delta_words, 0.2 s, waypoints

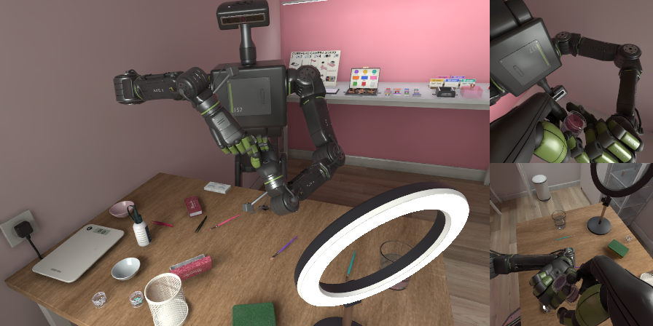R -27 325 759, 29 80 52, 44 38 -82, 25, tips 15 19 124, 15 74 125, 6 43 74, -10 40 66, -22 39 59. L -18 290 760, -28 -95 -14, 22 7 -97, 2, tips 15 -30 123, 18 -47 122, 6 -47 62, -10 -43 56, -22 -42 51. Base. Camera 621, -4 45 89, 100 8 0

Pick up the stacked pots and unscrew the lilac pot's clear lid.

R right 1 tipaway 0 open 1t501500500i500502500m500500500r500500500l500500500 L left 1 up 1 tipaway 0 close 2t506460481i507530479m500502501r500500500l501500500 B500500500
